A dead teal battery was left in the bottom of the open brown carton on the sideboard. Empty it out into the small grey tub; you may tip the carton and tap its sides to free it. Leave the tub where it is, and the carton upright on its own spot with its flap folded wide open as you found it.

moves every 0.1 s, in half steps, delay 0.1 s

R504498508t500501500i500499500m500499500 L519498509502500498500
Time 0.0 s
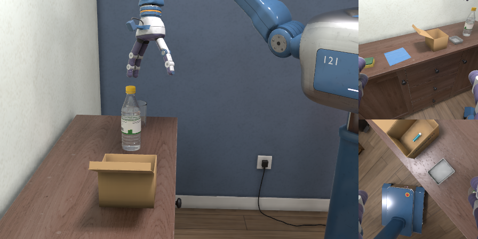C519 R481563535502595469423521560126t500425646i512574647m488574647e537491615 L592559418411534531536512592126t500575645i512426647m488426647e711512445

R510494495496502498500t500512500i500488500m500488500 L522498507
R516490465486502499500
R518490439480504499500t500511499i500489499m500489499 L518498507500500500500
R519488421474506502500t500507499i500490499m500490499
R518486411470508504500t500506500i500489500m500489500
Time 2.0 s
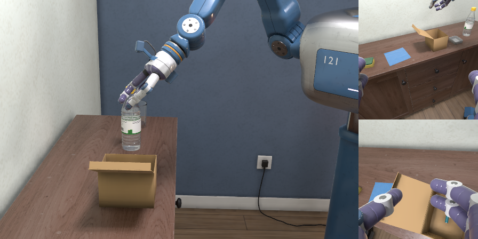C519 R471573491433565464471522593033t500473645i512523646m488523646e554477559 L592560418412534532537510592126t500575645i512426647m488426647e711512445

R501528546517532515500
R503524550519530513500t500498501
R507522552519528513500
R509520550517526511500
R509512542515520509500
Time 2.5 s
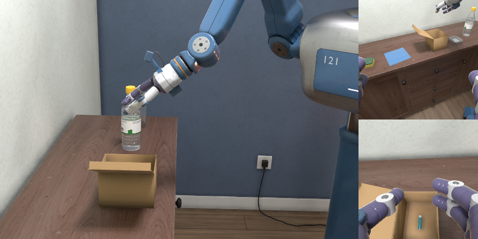C519 R471579503420560493494505600036t500473646i512526647m488526647e559481547 L592560418412534532537510592126t500575645i512426647m488426647e711512445

R510510535514516507500
R508506526510512505500
hold
hold
R502498504
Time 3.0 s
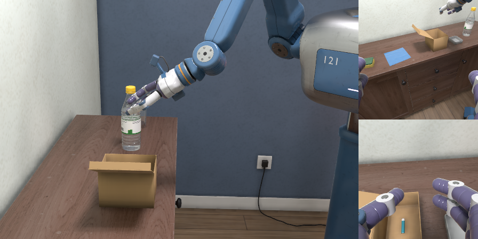C519 R472581508418557504503498600036t500473646i512526647m488526647e561482543 L592560418412534532537510592126t500575645i512426647m488426647e711512445

hold
R504498504
R504496506
R504496506
hold
hold
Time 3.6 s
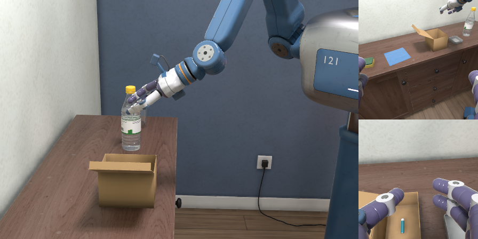C519 R472580509418557504503498600036t500473646i512526647m488526647e561482544 L592560418412534532537510592126t500575645i512426647m488426647e711512445

hold
R504502504 L519500509
R504514504e473540484 L519512509e449478491
R502530504e473558484 L519528509e449494491
R502544502e473570482 L518542507e449506491
R502552502e469574478 L516552507e449510487
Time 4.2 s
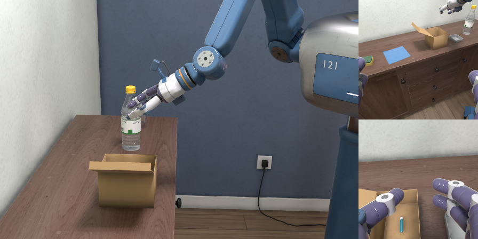C519 R472586509418557504503498600036t500473646i512526647m488526647e560488543 L592566418412534532537510592126t500575645i512426647m488426647e710517445

R502548502e471570480 L516546507e449508489
R502540504e473566484 L519538509e451506491
R504536504e475564486 L519534509e453506493
R504536504e477564485 L519534509e453506491
R502538504e475566486 L518536507e453508491
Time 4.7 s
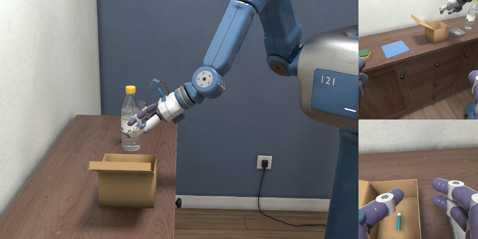C519 R472598509418557504503498600036t500473646i512526647m488526647e560499543 L592578418412534532537510592126t500575645i512426647m488426647e710528445

R502538502e475566486 L516538507e453508491
R502534502e479562487 L516532507e453506493
R502520504e481552489 L517518509e456498495
hold
R504498504
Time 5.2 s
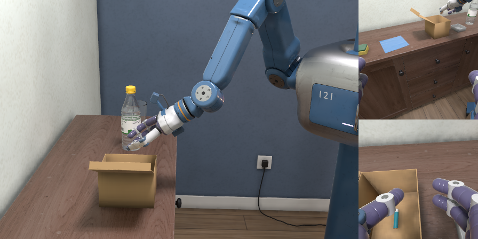C519 R472605509418557504503498600036t500473646i512526647m488526647e561507544 L592584418412534532537510592126t500575645i512426647m488426647e710536445

hold
hold
hold
R502518502t500505500i500495500m500495500
R500536500
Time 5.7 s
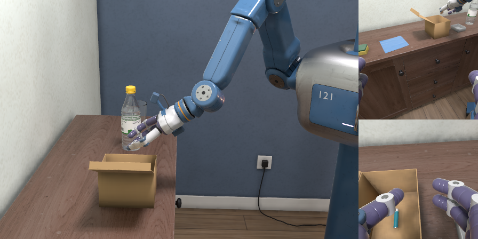C519 R472606508418557504503498600034t500474646i512525647m488525647e560508543 L592584418412534532537510592126t500575645i512426647m488426647e710536445

R498548500t500505500i500495500m500495500
R496548500t500505500i500495500m500495500
R496544502t500505500i500495500m500495500 L516498507
R498536504t500505500i500495500m500495500
R500528504t500505500i500495500m500495500
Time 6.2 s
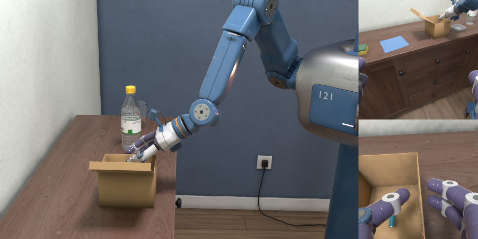C519 R471618508418557504503498600018t500482646i512517647m488517647e554515538 L592584418412534532537510592126t500575645i512426647m488426647e710536445

R500520504t500505500i500495500m500495500
R502512504t500507497i500495498m500495498
Rt500502500i500497500m500497500
Rt500507497i500495498m500495498
Rt500502502i500497501m500497501
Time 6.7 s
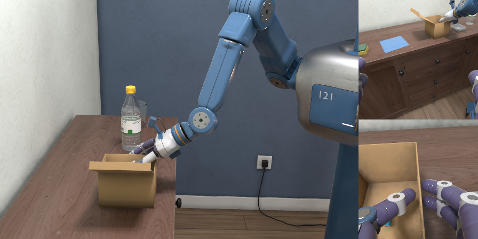C519 R471622508418557504503498600006t500489644i512511646m488511646e552517537 L592584418412534532537510592126t500575645i512426647m488426647e710536445

Rt500502501i500496501m500496501
Rt500501502
Rt500504500i500495500m500495500
Rt500505498i500495498m500495498
Rt500516491i500487493m500487493
Rt500525484i500480489m500480489
Rt500526482i500479488m500479488
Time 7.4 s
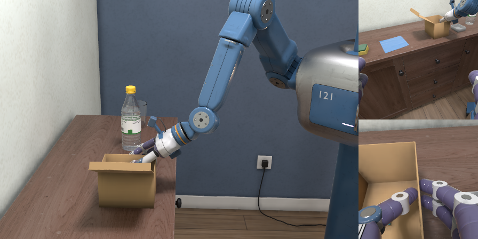C519 R471621508418557504503498600000t500492645i512507646m488507646e552517537 L592584418412534532537510592126t500575645i512426647m488426647e710536445

Rt500526484m500479489
hold
hold
R500478504496504500500
R498460504492508499500
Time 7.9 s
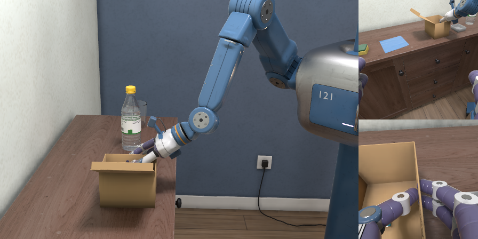C519 R471621508418557504503498600000t500493644i512507646m488507646e552516538 L592584418412534532537510592126t500575645i512426647m488426647e710536445

R496456506486512499500
R497464510482518499500
R495472510478522497500
R493478510474524498500
R493482510472524498500 L516498507
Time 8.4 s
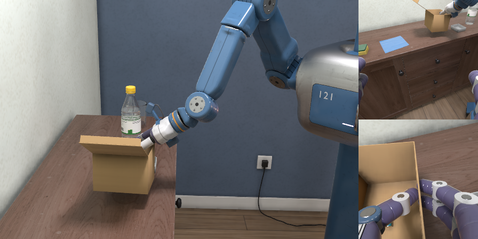C519 R469612509420560507518513597000t500493644i512507646m488507646e554511543 L592584418412534532537510592126t500575645i512426647m488426647e710536445

R493482510472526498500
R493484510474526498500
R495488510474526498500
R495490508474526500500
R495490508474526500500
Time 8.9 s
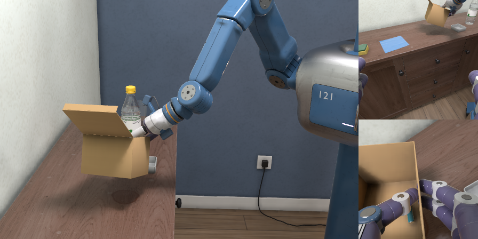C519 R466609511423564510541535584000t500493644i512507646m488507646e552510547 L592585418412534532537510592126t500575645i512426647m488426647e710536445

R495492508472526498500
R495494508472526498500
R495496508474524498500
R495498508474526498500
R497500508472526498500
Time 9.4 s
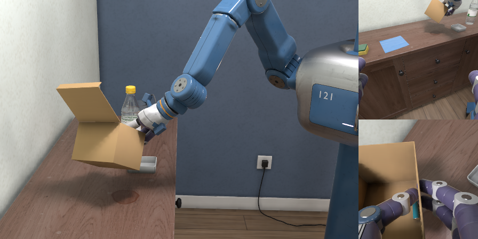C519 R464608513428568512561554559000t500493644i512507646m488507646e549509550 L592584418412534532537510592126t500575645i512426647m488426647e710536445

R497500508472526500500
R497498508474526500500
R496500506474526498500
R496502506474526498500
R496502506472526498500
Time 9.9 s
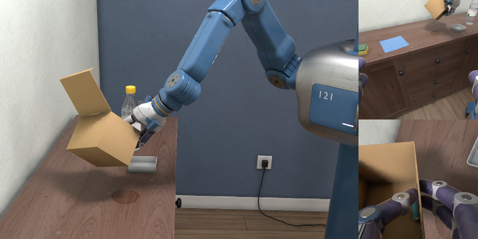C519 R463608513432572511571563531000t500493644i512507646m488507646e547510553 L592584418412534532537510592126t500575645i512426647m488426647e710536445

R496500504474524498500
R496500504474526498500
R496500506474526498500
R496500504474526496500
R496498504476524498500
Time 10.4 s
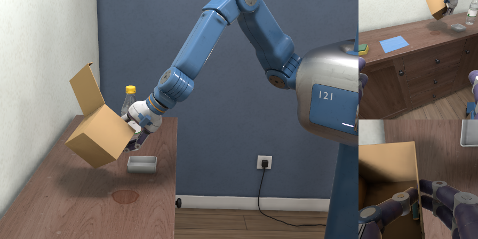C519 R461609513436576509577564497000t500493644i512507646m488507646e544510556 L592585418412534532537510592126t500575645i512426647m488426647e710536445

R498500504478522497500
R500498504480518497500
R500496504484516499500
hold
hold
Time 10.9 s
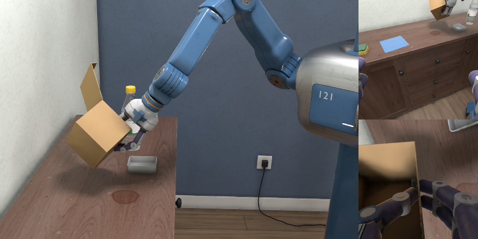C519 R460609513439579506575560473000t500493644i512507646m488507646e542510558 L592584418412534532537510592126t500575645i512426647m488426647e710536445

R502500506500500500500
hold
R502496506500502500500
R504484508502508502500
R505474510506514504500
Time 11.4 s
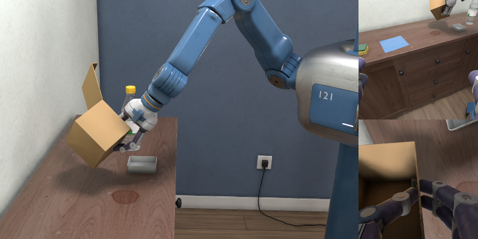C519 R460608514440579508575560471000t500493644i512507646m488507646e543510558 L592584418412534532537510592126t500575645i512426647m488426647e710536445

R505480514510522505500i500480489m500478488
R503492516512528507500
R503502516515532509500
R503506516515532511500
R505508518515534511500
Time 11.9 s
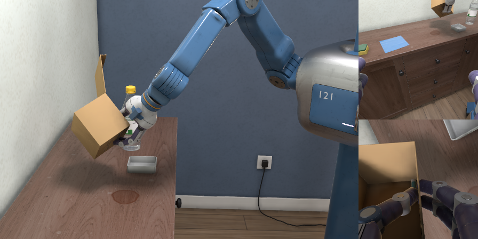C519 R460607517440573531562568461000t500493644i512507646m488507646e545514548 L592585418412534532537510592126t500575645i512426647m488426647e710536445

R505512520515534513500
R505518518517534515500
R503522518517532515500
R503526518517532515500
R503528520517530517500
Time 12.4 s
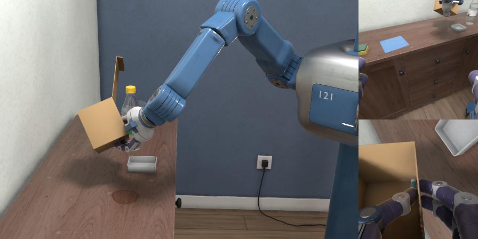C519 R461611521445561557543579456000t500493644i512507646m488507646e542527537 L592585418412534532537510592126t500575645i512426647m488426647e710536445

R503532520517530519500
R503534520517528519500
R505540520517528521500
R505542520517526521500
R505536516514518527500
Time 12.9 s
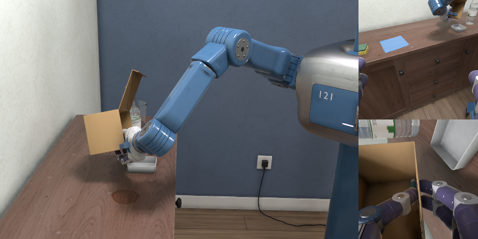C519 R461620526455542579517591462000t500493644i512507646m488507646e536549529 L592584418412534532537510592126t500575645i512426647m488426647e710536445

R507526512510510531500
R508514507506504534500
R508506505504500534500
R506500504504498532500
R506496504506498528500
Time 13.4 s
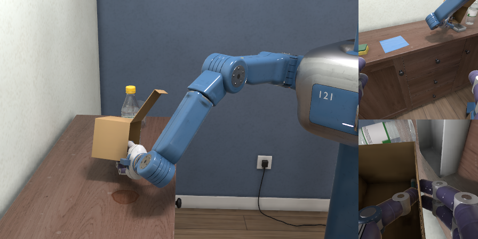C519 R462626528452523585488594468000t500493644i512507646m488507646e536560526 L592584418412534532537510592126t500575645i512426647m488426647e710536445

R506494504504500524500
R508492503503500522500
R508494505503500520500
R506494506503500516500
R506494506503498512500
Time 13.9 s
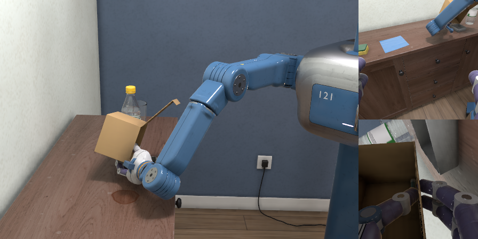C519 R462625527449509585469590471000t500493644i512507646m488507646e536565525 L592585418412534532537510592126t500575645i512426647m488426647e710536445

R506496504501498510500
R506496504500500506500
hold
R504496506
hold
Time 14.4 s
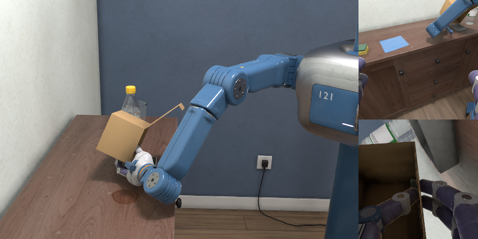C519 R463625527448505585463589472000t500493644i512507646m488507646e536566525 L592585418412534532537510592126t500575645i512426647m488426647e710536445

hold
hold
hold
hold
hold
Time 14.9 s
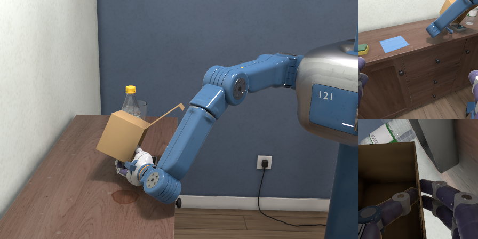C519 R463625527448505585464589472000t500493644i512507646m488507646e536566525 L592585418412534532537510592126t500575645i512426647m488426647e710536445

R504496504
hold
hold
hold
R502492502502496494500
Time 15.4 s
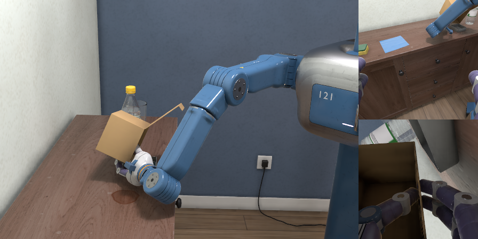C519 R462625527448505585464589472000t500493644i512507646m488507646e536566525 L592585418412534532537510592126t500575645i512426647m488426647e710536445

R500488500505492488500
R500484498507488482500
R500484496509486477500
R498482494510484473500
R496482492512482471500
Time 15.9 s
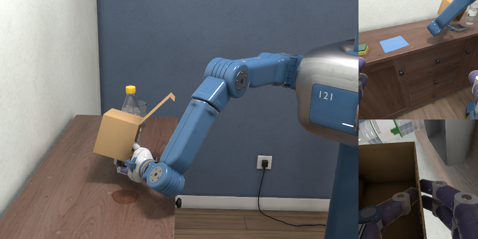C519 R461621525440510579486596477000t500493644i512507646m488507646e537559525 L592585418412534532537510592126t500575645i512426647m488426647e710536445

R495480490514482471500
R497480490516482471500
R499480492516480471500
R499482492516480471500
R499482490516480473500
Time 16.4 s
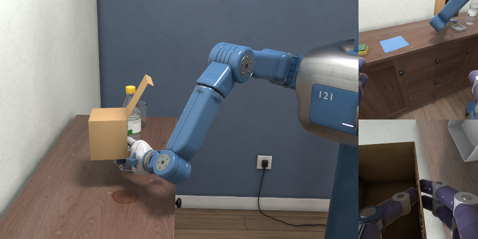C519 R459618522431516570513599490000t500493644i512507646m488507646e540548526 L592585418412534532537510592126t500575645i512426647m488426647e710536445

R499482490516480473500
R499482490516478473500
R501484490518478475500
R503486492518478475500
R503486492518478475500
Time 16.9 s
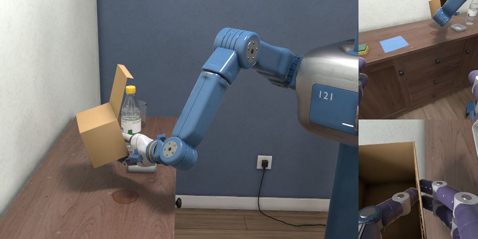C519 R458614518422524558538591513000t500493644i512507646m488507646e543539527 L592585418412534532537510592126t500575645i512426647m488426647e710536445

R503486492519478477500
R505486492521478477500
R505488492521478477500
R505490492521476479500
R507490492521476479500
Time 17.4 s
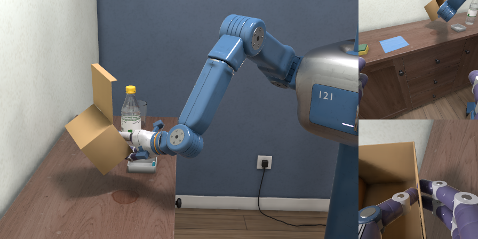C519 R459612515417531546551577539000t500493644i512507646m488507646e546532529 L592585418412534532537510592126t500575645i512426647m488426647e710536445

R510490493521476479500
R510492493521476481500
R510494493521476481500
R510496493521476481500
R512496495521474483500
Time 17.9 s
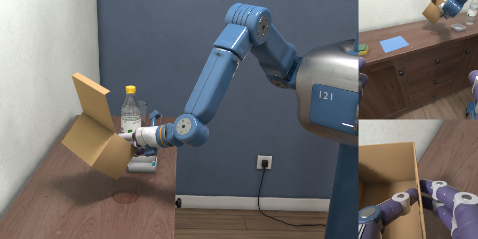C519 R460611512415538536552559562000t500493644i512507646m488507646e550525532 L592585418412534532537510592126t500575645i512426647m488426647e710536445

R512496495523474483500
R514498495523474483500
R514500495521474483500
R516502495521474485500
R516502497521474485500
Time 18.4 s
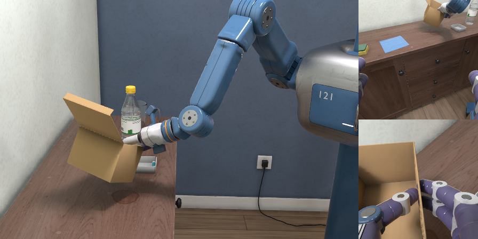C519 R463611510414545524542536583000t500493644i512507646m488507646e552520534 L592585418412534532537510592126t500575645i512426647m488426647e710536445

R516504497523472485500
R516506499523472487500
R518508499523472487500
R520510499521472487500
R520514499521472487500
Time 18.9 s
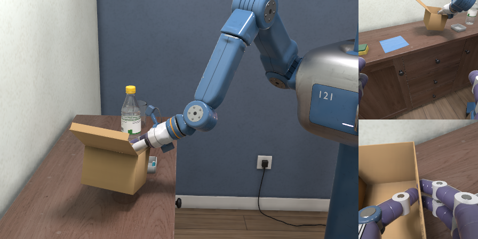C519 R467614508416553512522512597000t500493644i512507646m488507646e554516537 L592585418412534532537510592126t500575645i512426647m488426647e710536445

R518520501519474489500
R516526501515478491500
R512528503510484495500t500525485i500480490m500477487
R508528503506490498500
R506516504
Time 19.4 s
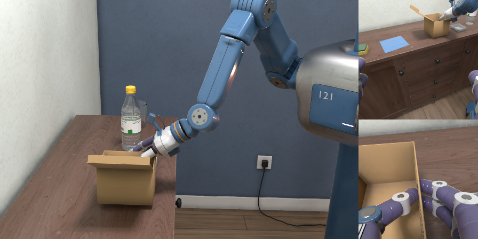C519 R470621507418557505505499600000t500493644i512507646m488507646e552517537 L592585418412534532537510592126t500575645i512426647m488426647e710536445

hold
R504498504500500500500
hold
R502498502
Rt500519489i500485493m500482491
Rt500507497i500495498m500494497
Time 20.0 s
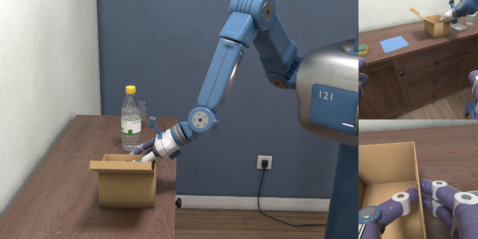C519 R470621507418558505505498600000t500493644i512507646m488507646e552518536 L592584418412534532537510592126t500575645i512426647m488426647e710536445

Rt500499500i500501500m500501500
Rt500497500i500503500m500503500
R502498504t500495500i500505500m500505500
hold
Rt500498500
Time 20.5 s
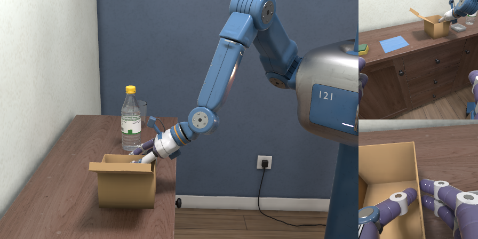C519 R470621507418558505505498600005t500489645i512510646m488511646e552518537 L592584418412534532537510592126t500575645i512426647m488426647e710536445

Rt500498500i500502500m500502500
R502496504t500494500i500506500m500506500
R502482504t500482500i500518500m500518500
R504466504t500477500i500523500m500522500
R504452504t500482500i500518500
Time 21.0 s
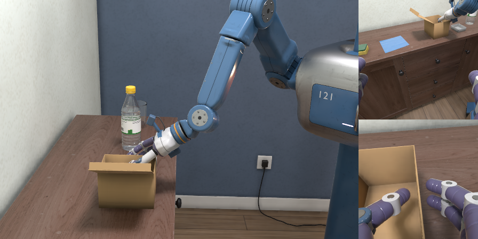C519 R470617507418558505505498600043t500469645i512529647m488530647e554515538 L592585418412534532537510592126t500575645i512426647m488426647e710536445

R504442506t500490500
R506430508i500504500
R511416511
R524414525
R536420536
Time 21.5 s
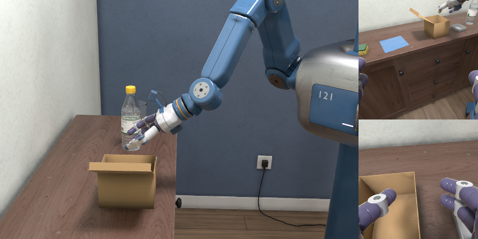C519 R473600510418558505505498600055t500463645i512536647m488536646e563504547 L592585418412534532537510592126t500575645i512426647m488426647e710536445

R543436543
R543456545
R539470544
R532480536
R521488523
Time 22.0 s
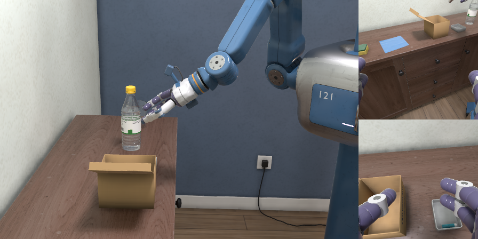C519 R483588520418558504504499600056t500463645i512536647m488536646e577495557 L592585418412534532537510592126t500575645i512426647m488426647e710536445

hold
hold
hold
hold
hold
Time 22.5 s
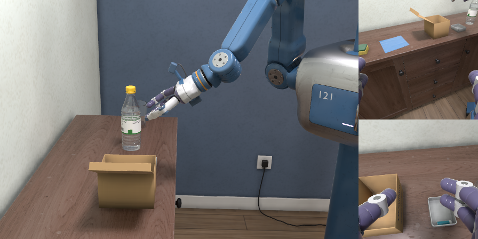C519 R483588521418558505505498600056t500463645i512536647m488536646e578495557 L592585418412534532537510592126t500575645i512426647m488426647e710536445

hold
hold
hold
hold
hold
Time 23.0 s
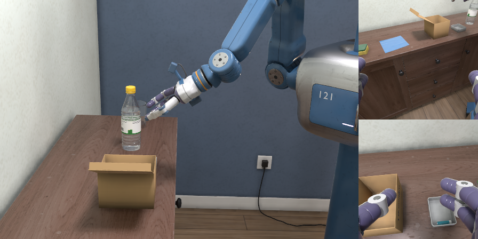C519 R483588521418558505505498600056t500463645i512536647m488536646e578495557 L592585418412534532537510592126t500575645i512426647m488426647e710536445

hold
hold
hold
hold
hold
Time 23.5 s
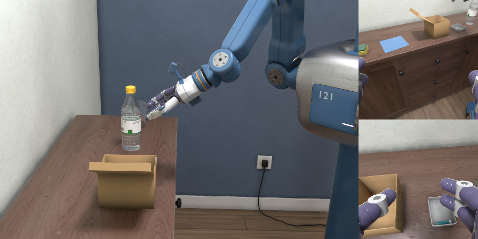C519 R483588521418558505505498600056t500463645i512536647m488536646e578495557 L592584418412534532537510592126t500575645i512426647m488426647e710536445

done
